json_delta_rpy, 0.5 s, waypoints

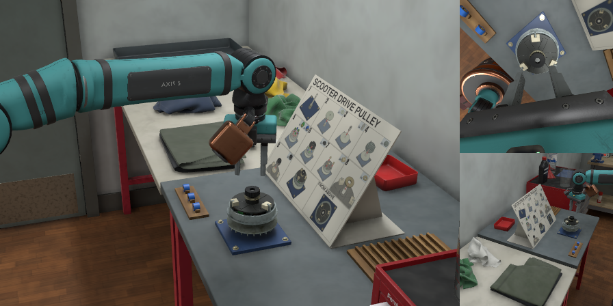R 741 -71 173, 0 0 -100, 75 -67 0, 45. Base. Camera -27 -1053 786, 53 74 -42, 81 -59 -1

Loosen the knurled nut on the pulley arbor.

{"arm": {"position": {"x": 7.7, "y": 2.2, "z": -54.7}, "rotation": {"roll": 0.0, "pitch": 0.1, "yaw": 0.0}}}
